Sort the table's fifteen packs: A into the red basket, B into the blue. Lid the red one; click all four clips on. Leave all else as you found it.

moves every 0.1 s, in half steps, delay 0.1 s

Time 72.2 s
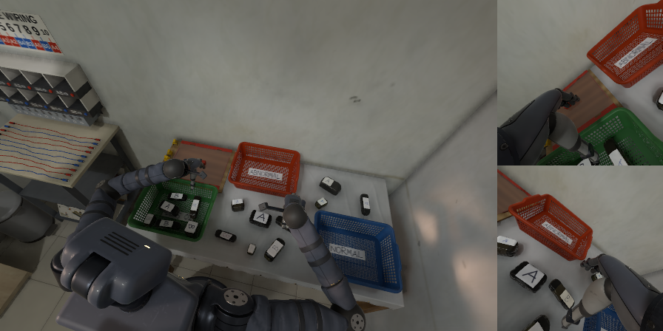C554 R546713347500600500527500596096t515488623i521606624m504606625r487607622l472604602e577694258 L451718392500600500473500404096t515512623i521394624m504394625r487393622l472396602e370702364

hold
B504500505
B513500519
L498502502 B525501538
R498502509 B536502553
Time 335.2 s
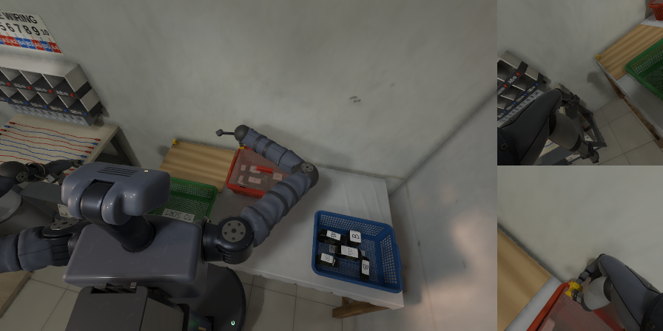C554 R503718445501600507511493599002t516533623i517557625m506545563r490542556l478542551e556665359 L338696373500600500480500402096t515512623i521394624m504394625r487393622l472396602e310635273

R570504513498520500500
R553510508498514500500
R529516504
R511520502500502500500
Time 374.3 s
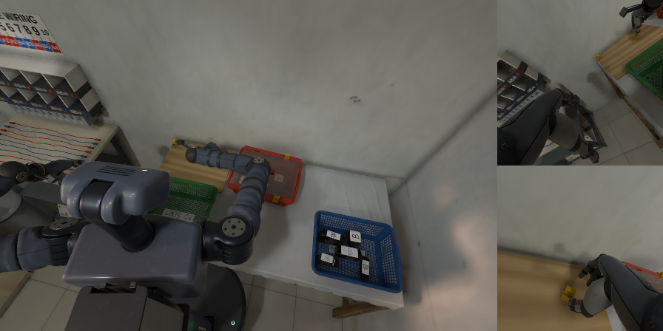C554 R459740442496597524560483578028t515517624i515576625m506543574r490541566l479539559e518683377 L338696373500600500480500402096t515512623i521394624m504394625r487393622l472396602e310634273

R500500500
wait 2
R495514503500502500500t500505500i500495500
R489528504500504500500
R491530504i500495500
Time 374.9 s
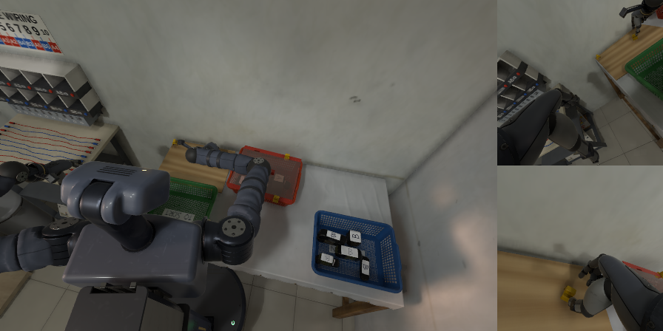C554 R459741442496597524560483578026t515518624i515575626m506543574r490541566l479539559e517683377 L338696372500600500480500402096t515512623i521394624m504394625r487393622l472396602e310634273

R496524503t500504500i500495500
R500512500t500504500i500494500
Rt500504500i500494500
Rt500504500i500494500
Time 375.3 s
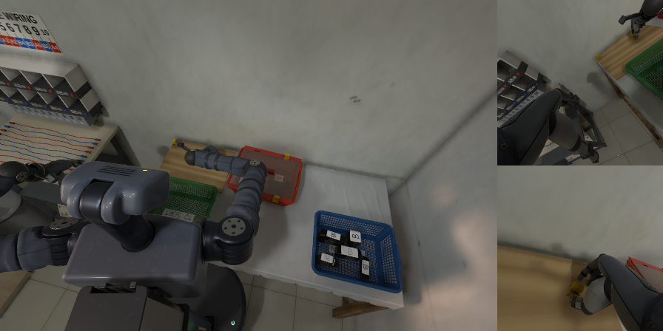C554 R457746443497597524561483577017t515524624i515569626m506543574r490541566l479539559e515686377 L338696373500600500480500402096t515512623i521394624m504394625r487393622l472396602e310634273

Rt500504500i500494500
Rt499504500i500494500
Rt499504500i500494500
Rt500504500i501494500
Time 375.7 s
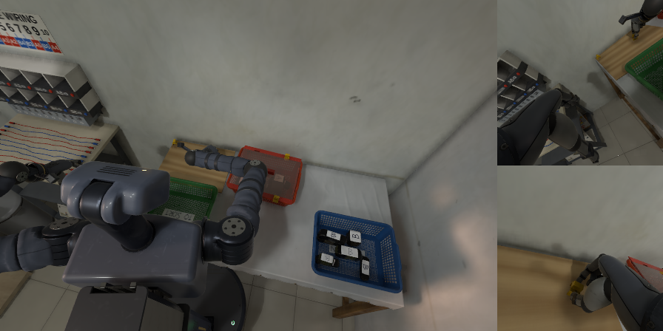C554 R457746443497597524561483577009t515528624i516562626m506544574r490541566l479539559e515686377 L338696373500600500480500402096t515512623i521394624m504394625r487393622l472396602e310634273

Rt501502500i501496499
Rt501509497i502490496m500500498r500500498l500500499
Rt501515495i502485494m500500497r500500497l500500497
Rt501518494i502484493
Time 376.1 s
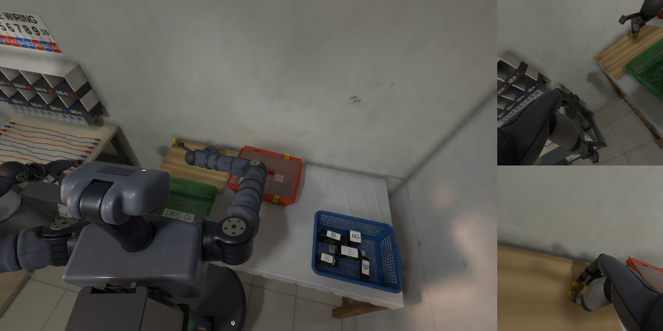C554 R457746443497597524561483577006t515530625i516558626m506544574r490541566l479539559e515686377 L338696372500600500480500402096t515512623i521394624m504394625r487393622l472396602e310634273

Ri503484494m500500497r500500497l501500497
R500500500m500500497r500500497
R500484500m500500497l501501498e501488504
R500462500m500500497r500500497l500501498e505474507
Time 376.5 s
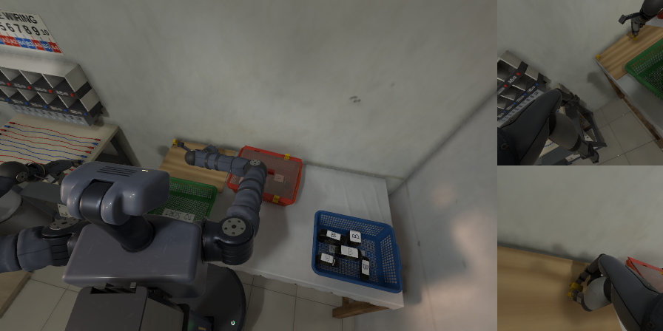C554 R457746443497597524561483577001t516534623i517557625m506544570r490540562l479539556e515686377 L338696372500600500480500402096t515512623i521394624m504394625r487393622l472396602e310634273

R504438501e514466507
R512426500500498500500t501513496i501484493m500500497r500501497l500500498e524462506
R533420504498492500500e547454499
R556422503496488501500m500500497r500501498l500501498
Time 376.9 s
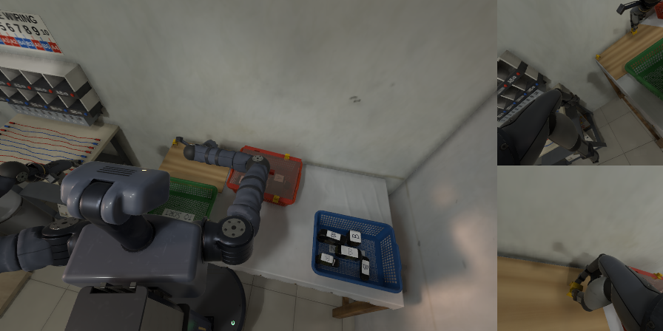C554 R458734443496597524561483577001t515534623i517557625m506544566r490541559l479540553e518679378 L338696372500600500480500402096t515512623i521394624m504394625r487393622l472396602e310634273

R580434504496484503500
R595452506496482503500
R603470506495482503500m500501499r500501499l500501499e597474452
R605484506495480503500e591480445
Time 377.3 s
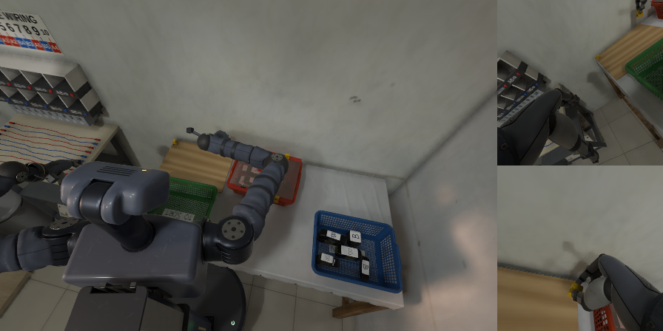C554 R474720444493597521552485584002t515533624i516556625m506544564r490541557l478541552e535671373 L338696372500600500480500402096t515512623i521394624m504394625r487393622l472396602e310634273

R605492506495480503500e588484438
R607498505495480503500e575486438
R605498506496482503500e567488438
R601498506496484503500e554490444
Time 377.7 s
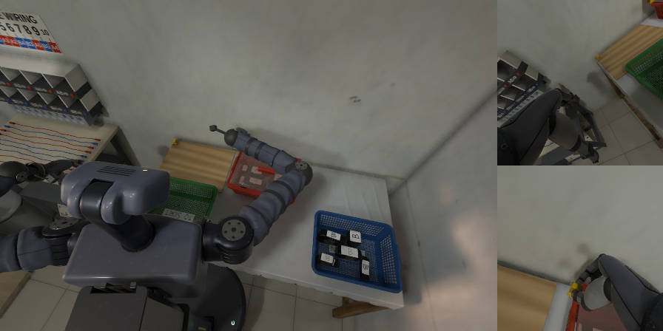C554 R496718445488598516539490591002t516533624i516556625m506545563r490542556l478542551e554667361 L338696373500600500480500402096t515512623i521394624m504394625r487393622l472396602e310634273

R591500506496486503500e542492453
R578500505498488502500e531494461
R564506504498492500500e523494471
R549512502498494500500
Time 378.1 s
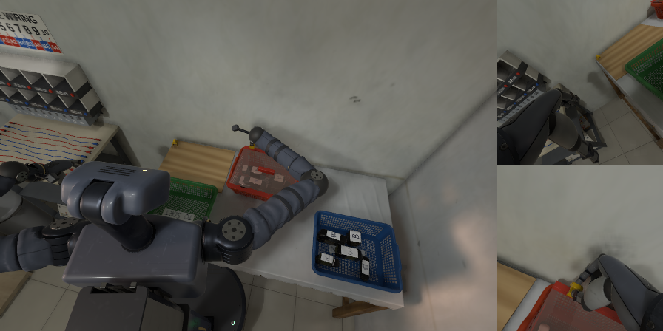C554 R516718446485598512529493595002t516533624i516556625m506545563r490542556l478542551e563666350 L338696373500600500480500402096t515512623i521394624m504394625r487393622l472396602e310634273

R527518501
R510518500500498500500
R500514500
hold
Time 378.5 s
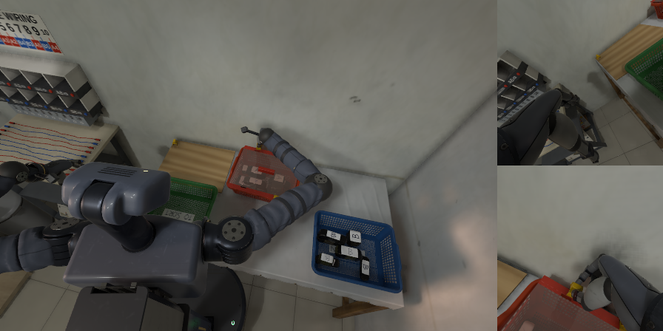C554 R523721446484598511526494596002t516533624i516556625m506545563r490542556l478542551e565666347 L338696372500600500480500402096t515512623i521394624m504394625r487393622l472396602e311635273

hold
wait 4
R498502500
R496504501500502500500
R494504501
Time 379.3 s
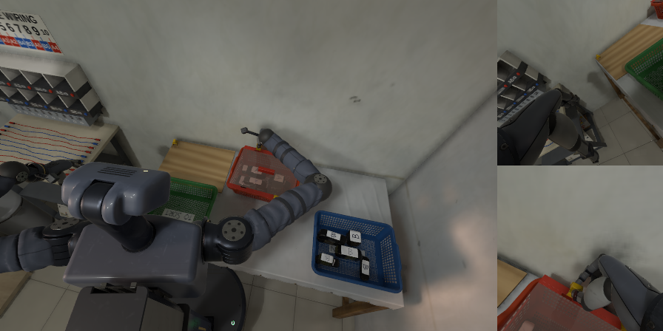C554 R522722446484598511526494596002t516533624i516556625m506545563r490542556l478542551e565666348 L338696372500600500480500402096t515512623i521394624m504394625r487393622l472396602e311635273

R494504501502502500500
R496504501
hold
R500502500
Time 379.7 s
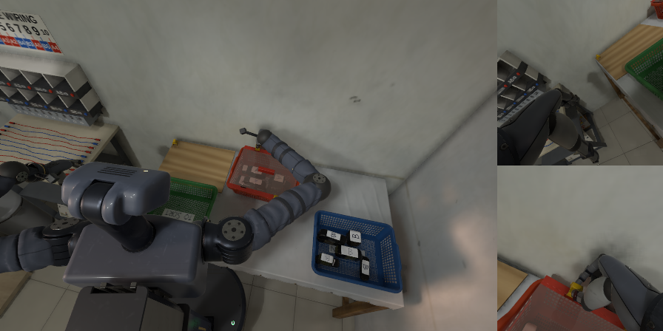C554 R521723446484598512527493596002t516533624i516556625m506545563r490542556l478542551e564667348 L338696373500600500480500402096t515512623i521394624m504394625r487393622l472396602e311635273

R500506500
R500508500
R500510498
R500514500
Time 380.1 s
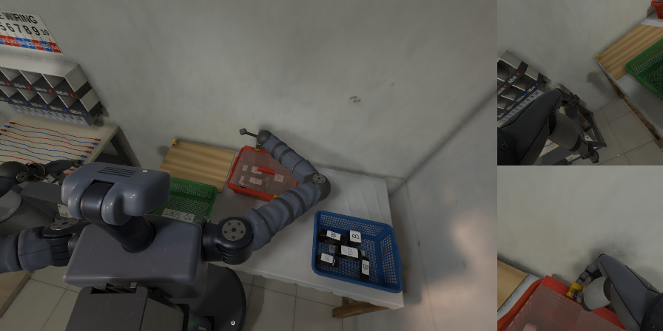C554 R521724446484598512527493596002t516533624i516556625m506545563r490542556l478542551e564667348 L338696372500600500480500402096t515512623i521394624m504394625r487393622l472396602e311635273

R500500502
R500500500
hold
hold
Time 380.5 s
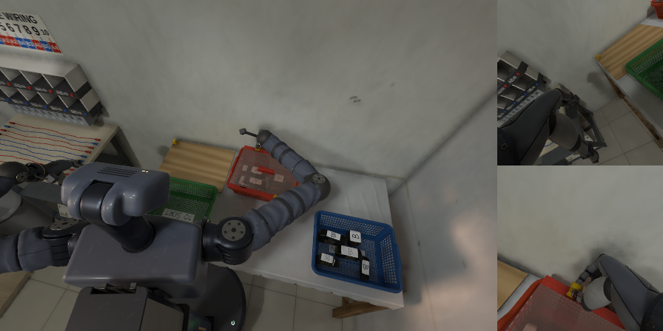C554 R521724447484598512527493596002t516533624i516557625m506545563r490542556l478542551e564667348 L338696372500600500480500402096t515512623i521394624m504394625r487393622l472396602e311635273

hold
hold
hold
R502502500498502502500
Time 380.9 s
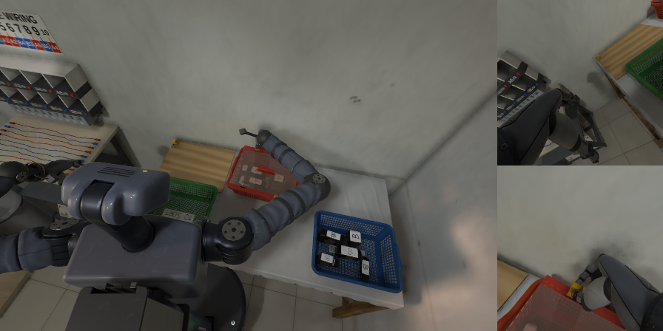C554 R521724446484598512527493596002t516533624i516557625m506545563r490542556l478542551e564667348 L338696372500600500480500402096t515512623i521394624m504394625r487393622l472396602e311635273

R502500502
hold
hold
R500504502
R500508500
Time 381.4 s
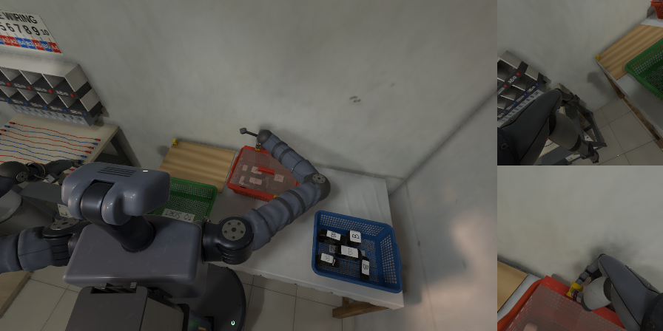C554 R521724447484598511528494596002t516533624i516556625m506545563r490542556l478542551e564667349 L338696372500600500480500402096t515512623i521394624m504394625r487393622l472396602e311635273

R500514500
R500518500
R500502502
hold
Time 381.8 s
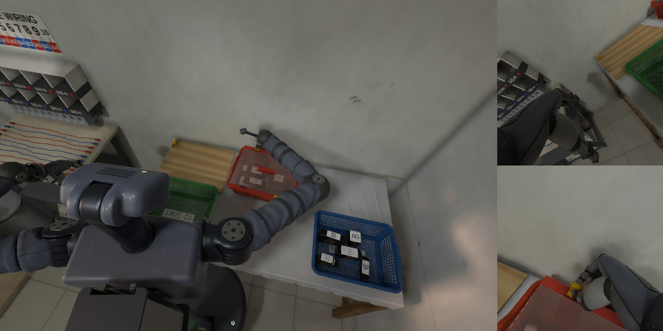C554 R521724447483598512528493596002t516534623i516557625m506545563r490542556l478542551e564668349 L338696372500600500480500402096t515512623i521394624m504394625r487393622l472396602e311635273

R500502502
hold
hold
hold
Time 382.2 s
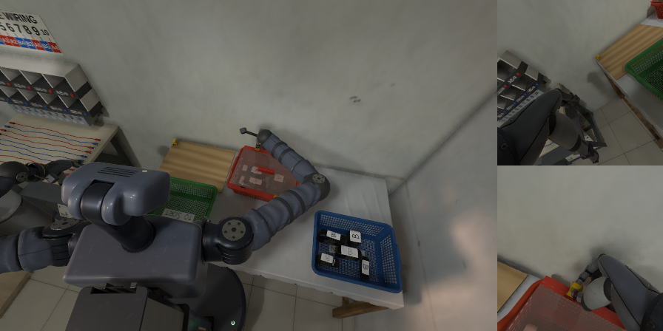C554 R521724447484598511528494596002t516534624i516557625m506545563r490542556l478542551e564668349 L338696372500600500480500402096t515512623i521394624m504394625r487393622l472396602e311635273

hold
R499502496
R498502492500498498500
hold
hold
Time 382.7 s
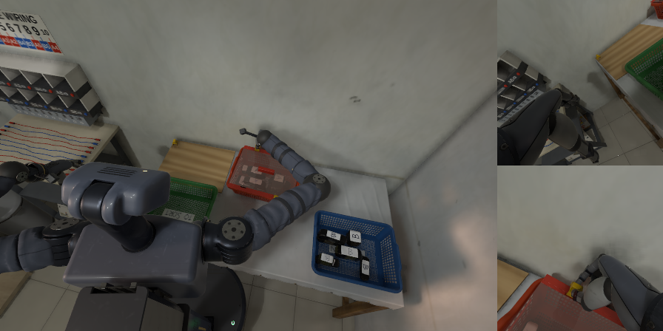C554 R521724446484598511527494596002t516533624i516557625m506545563r490542556l478542551e564667348 L338696372500600500480500402096t515512623i521394624m504394625r487393622l472396602e311635273

R500502500
R500506500
R500510500
R500510500
